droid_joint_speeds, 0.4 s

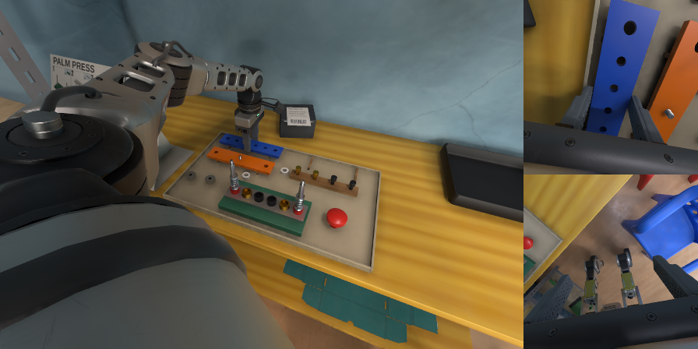R joints 115 31 -91 102 -66 97 -107, 393 -91 332, 0 0 -100, 0 -100 0, 110. L joints 77 64 -104 46 104 -68 -79, 440 589 34, 0 0 -100, -86 -51 0, 49. Torso joints 413. Base. Head 53 45. Camera 89 65 509, 43 57 -70, 80 -60 0

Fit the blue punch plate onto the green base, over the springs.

[0.00, 0.00, 0.00, 0.00, 0.00, 0.00, 0.00, 0.00, 0.04, 0.03, 0.00, 0.05, -0.03, -0.02, 0.03, 0.66, 0.000, 0.000, 0.000, 0.000, 0.00, 0.00]
